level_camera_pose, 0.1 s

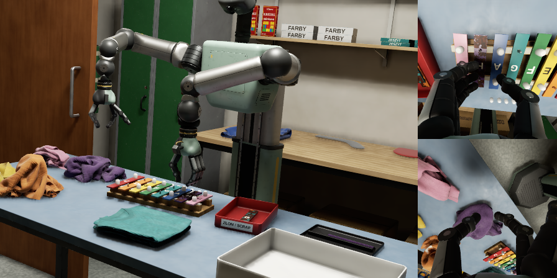R -409 395 2173, 0 100 0, 93 0 37, 24, tips 0 -22 145, 23 102 129, 0 20 147, -23 102 129. L -43 480 1729, 1 100 0, -88 1 47, 33, tips 0 26 145, 23 -24 147, 0 -24 147, -23 -24 147. Base. Camera 1380, 1 19 98, 100 -8 0
R398599793500600500593500537024t500500500i500500500m500500500r500500500 L489620682501600500412501547033t500500500i500500500m500500500r500500500 B500500500

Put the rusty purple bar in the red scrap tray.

Rt500499500m500501501 L494622680500600501412500548033m500499500
